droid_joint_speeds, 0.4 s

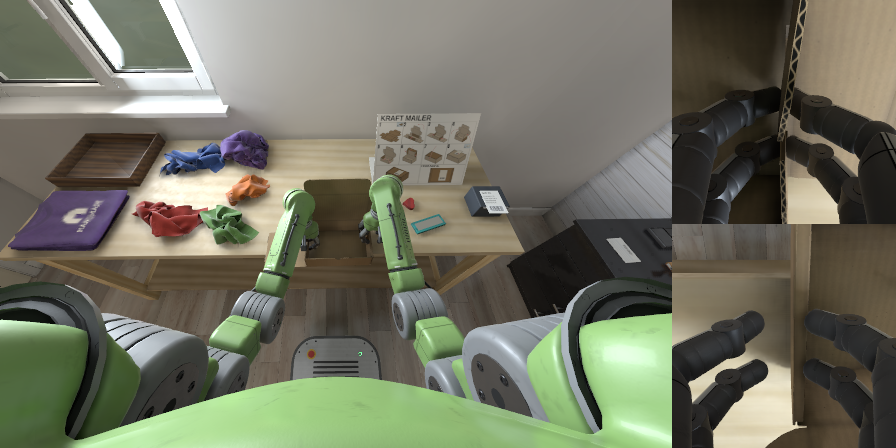R joints -8 -7 46 68 52 -137 -32, 492 -139 885, 0 0 -100, -3 100 0, 25, tips 18 -20 147, 18 21 147, -18 21 146, -18 -20 146. L joints -13 -3 36 68 44 -126 -31, 491 103 834, 0 0 -100, -3 100 0, 0, tips 18 5 146, 18 -7 145, -18 -6 146, -18 6 145. Torso joints 767. Base. Head 0 58. Camera 100 0 1599, 53 0 -85, -1 -100 0

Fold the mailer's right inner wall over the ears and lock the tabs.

[-0.10, -0.23, -0.02, 0.37, -0.23, 0.26, -0.06, 0.80, 0.000, -0.003, 0.001, 0.000, 0.003, 0.000, 0.000, 0.002, 0.000, 0.000, -0.002, 0.000, 0.00, 0.00, 0.00, 0.00, 0.00, 0.00, 0.00, 1.00, 0.000, 0.000, 0.000, 0.000, 0.000, 0.000, 0.000, 0.000, 0.000, 0.000, 0.000, 0.000, 0.000, 0.000, 0.000, 0.000, 0.00, 0.00]
